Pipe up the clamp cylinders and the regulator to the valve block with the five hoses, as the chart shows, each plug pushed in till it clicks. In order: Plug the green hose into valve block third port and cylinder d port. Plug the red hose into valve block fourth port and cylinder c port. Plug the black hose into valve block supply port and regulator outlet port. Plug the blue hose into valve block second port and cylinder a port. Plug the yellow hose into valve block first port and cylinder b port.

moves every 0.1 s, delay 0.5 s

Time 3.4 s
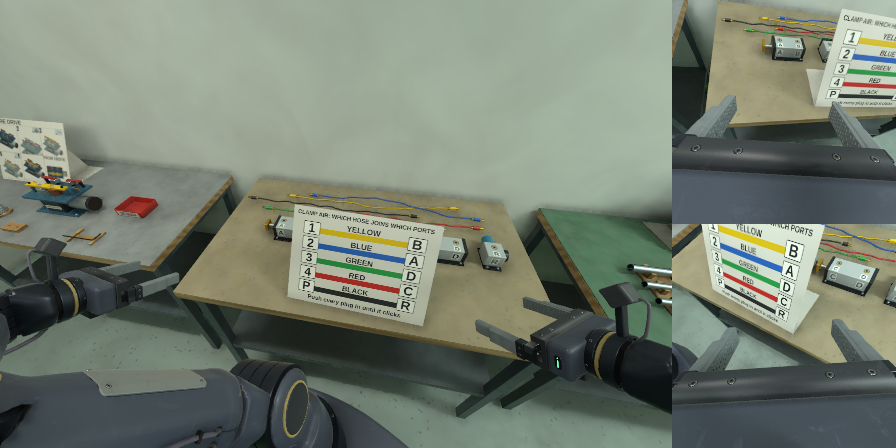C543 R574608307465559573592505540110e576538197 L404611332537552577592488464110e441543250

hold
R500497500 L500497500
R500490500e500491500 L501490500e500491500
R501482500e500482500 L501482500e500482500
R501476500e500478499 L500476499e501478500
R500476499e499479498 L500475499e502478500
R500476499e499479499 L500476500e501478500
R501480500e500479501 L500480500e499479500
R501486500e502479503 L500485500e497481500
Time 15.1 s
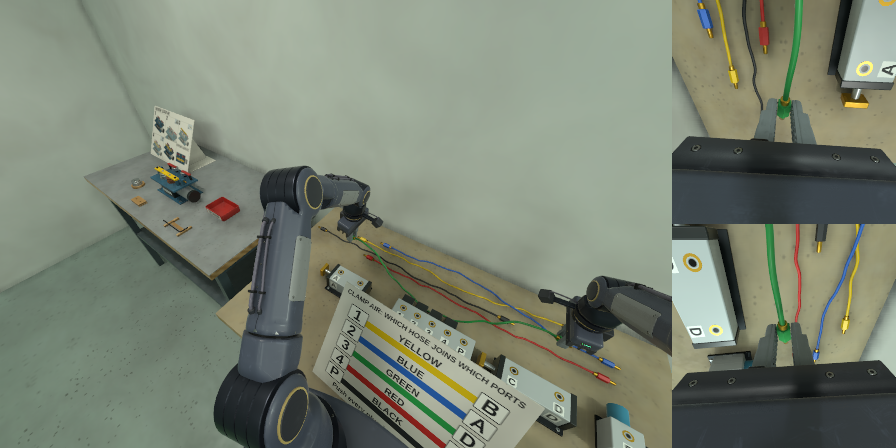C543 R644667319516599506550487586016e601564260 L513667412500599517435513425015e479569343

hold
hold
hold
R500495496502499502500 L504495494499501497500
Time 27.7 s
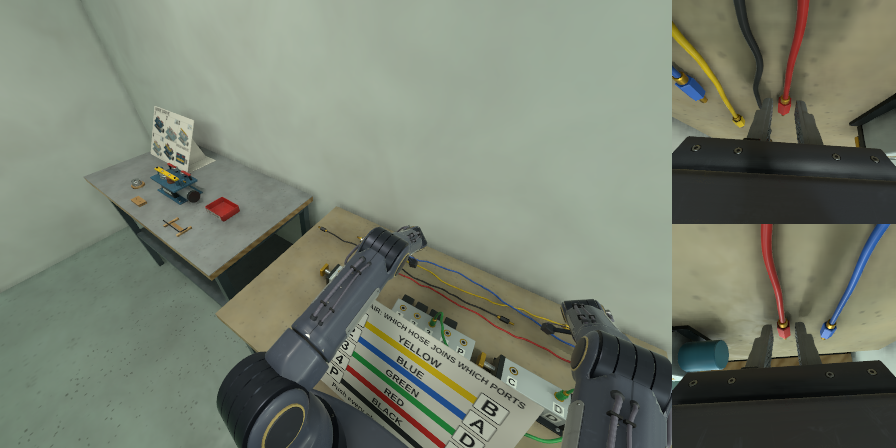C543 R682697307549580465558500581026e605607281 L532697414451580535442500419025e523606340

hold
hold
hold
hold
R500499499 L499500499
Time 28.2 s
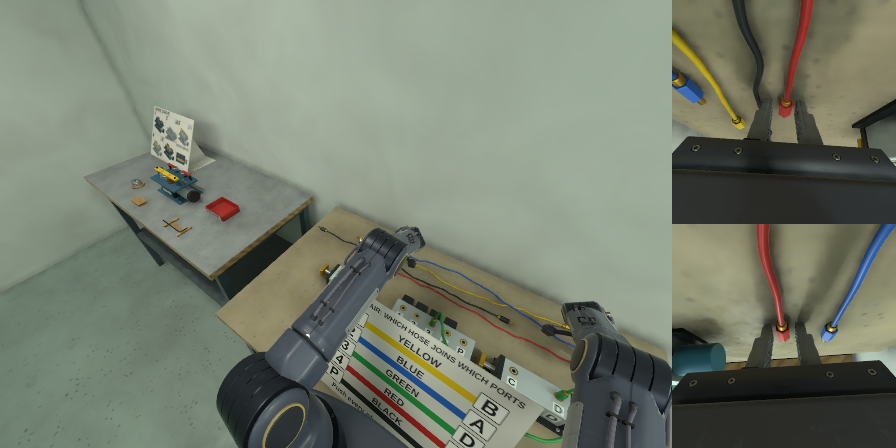C543 R682698307549580465558500581025e605608282 L532698414451580535442500419025e523606340

R499492499 L499493499
R498482500501500500500 L500483498500500499500
R494470502504498503500 L503471495498501495500e489471501
R490464504508497507500 L507464491496502490500
R487464504510497509500 L509463488495503487500
R487467502511496511500 L510467485494504486500
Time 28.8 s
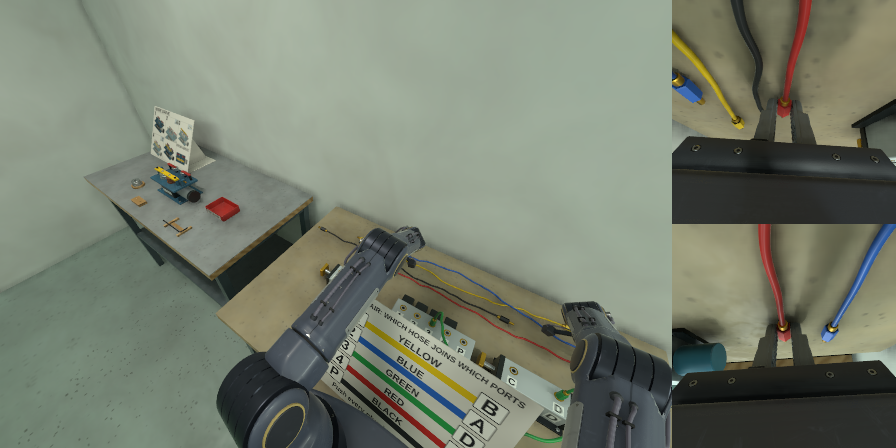C543 R682697307549580465558500581016e605607281 L532697414451580535442500419015e523605339

R488472499512496511500 L509472484494504486500
R489475497512496511500 L508475483494504485500
R489479496511496510500 L507478483494504486500
R490481496510497509500 L506481485495503488500
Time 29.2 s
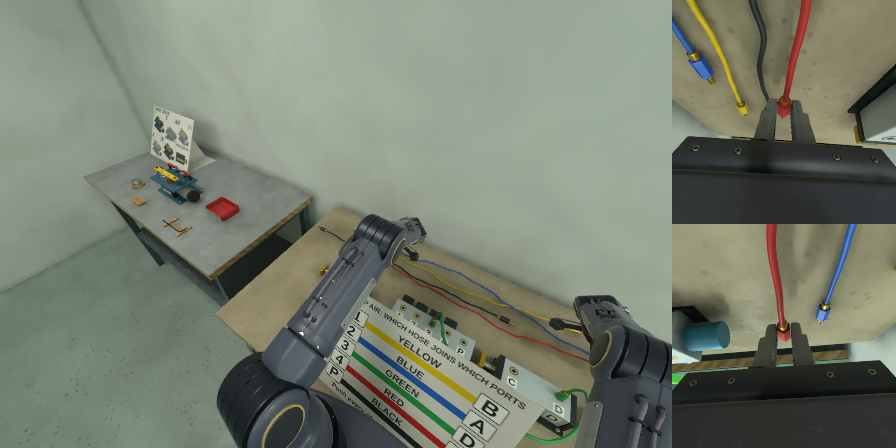C543 R679685308544586474556497583016e605590276 L534685411460586533440503420015e517588339

R493485497508498507500 L505486489496502491500
R496490498505499504500 L502491492497502494500
R497495499503499502500 L501495496498501496500
hold
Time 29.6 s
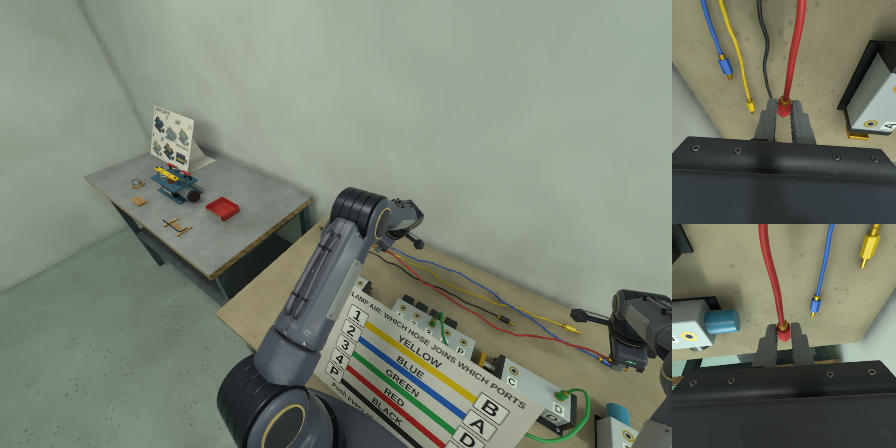C543 R674673308531595492551491585016e609575263 L538673405482595527437510423015e505573338

hold
hold
hold
hold
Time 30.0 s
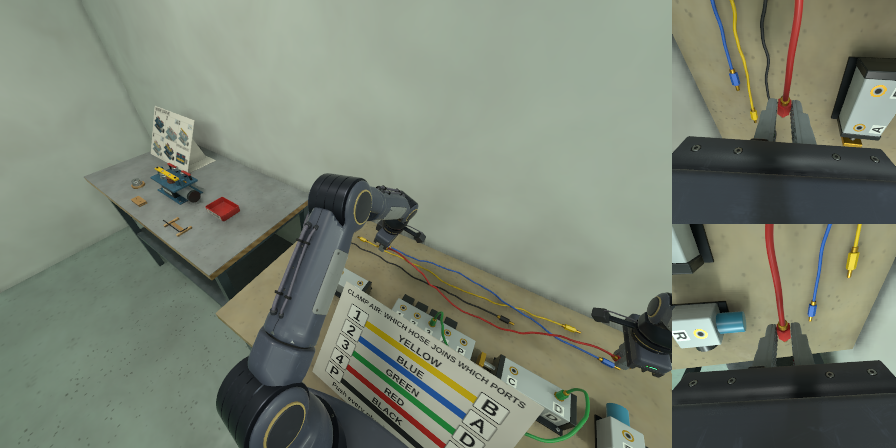C543 R672668307523597502550486586016e611571257 L540668400495597522435514425015e499568337

R500500498
hold
hold
hold
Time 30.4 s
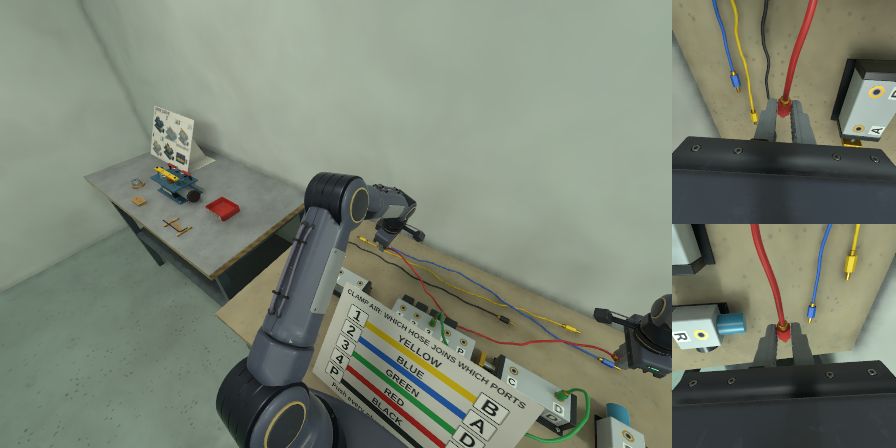C543 R672668307522597503549486586016e611571256 L540668400495598521436514425015e499568337

hold
hold
hold
R497495498502499502500 L501495495499501497500
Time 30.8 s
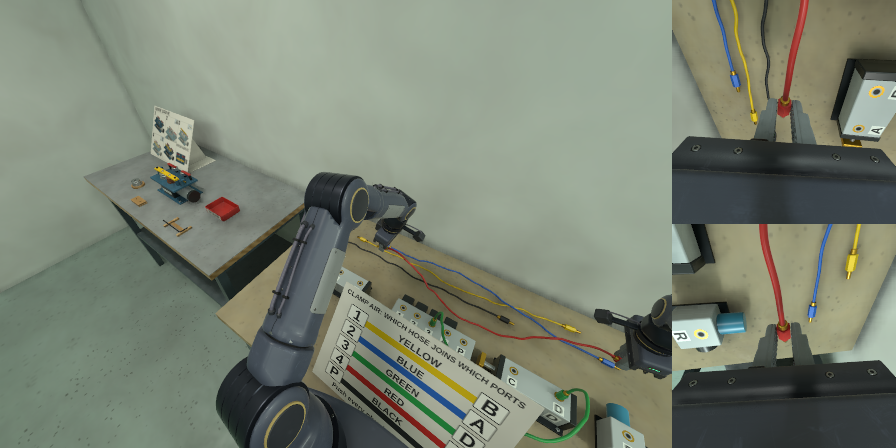C543 R672668307522597503549486586016e611571256 L540668400495598522436514425015e499568337

R494490497505498505500 L502490490498502494500
R491483494508498508500 L504484485496503490500
R488479492511497510500 L506479481494504486500
R487476492513496511500 L506476479493504484500
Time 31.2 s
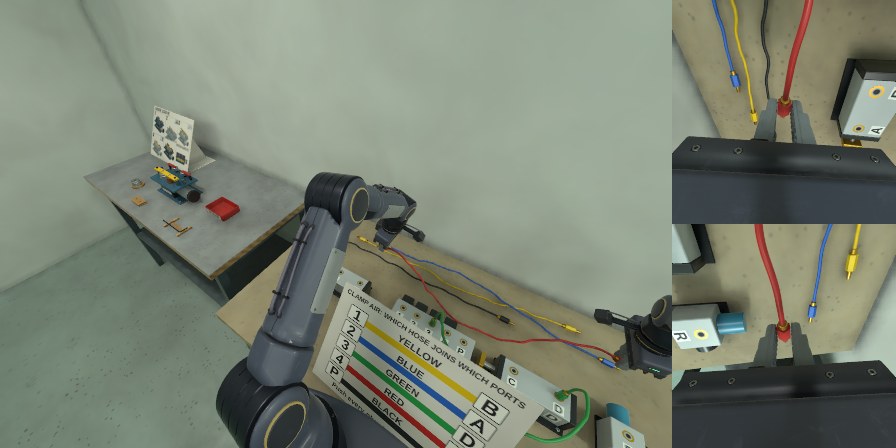C543 R672668307522597503549486586016e611571256 L540668400495598522436514425015e499568337

R487476492513495512500e510494465 L507475477493504484500
R487476493513495512500e509496467 L507475477493504484500
R487475492513495512500e506497470 L507475477493504484500
R484475492512495512500e504497473 L508476475493504483500
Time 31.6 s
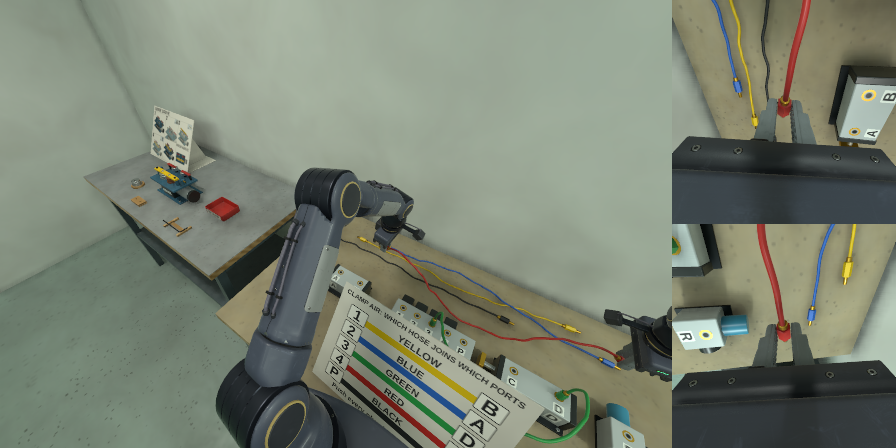C543 R669663305514598512548483586016e613567247 L542663396507598517435518426015e490563336

R481476492512494512500e503498475 L509477472493505483500
R477478493512493511500e502499478 L511479469492505484500
R474482493511492511500 L513482465492504484500
R467486494509489511500 L515485459492503484500
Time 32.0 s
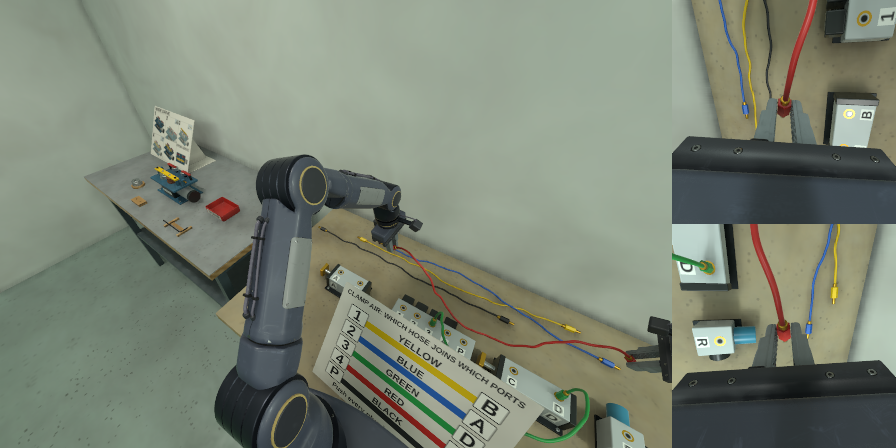C543 R664653302495595532546474585016e616564232 L545652386531595506436526428015e476558334

R462489494507487510500 L517489455492503485500
R457496496505486509500 L520496452493502487500
R455503498503486507500 L521503452493501489500
R456509501500485507500 L522508455492501491500e497515515
